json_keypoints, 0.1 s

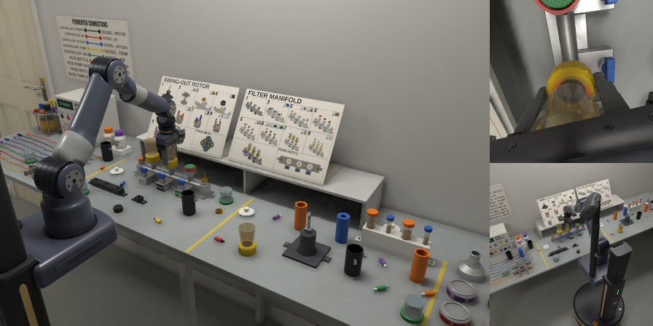R 588 46 118, 0 0 -100, -99 -15 -1, 58. Base. Camera -588 -1071 853, 76 48 -43, 53 -85 -1
{"arm": {"points": [587.8, 45.9, 238.4, 626.8, 52.2, 118.6, 549.9, 40.4, 118.2]}, "base": [0.0, 0.0, 0.000]}

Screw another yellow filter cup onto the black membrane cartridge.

{"arm": {"points": [588.2, 47.3, 237.8, 620.3, 36.7, 117.8, 555.4, 56.9, 117.9]}}
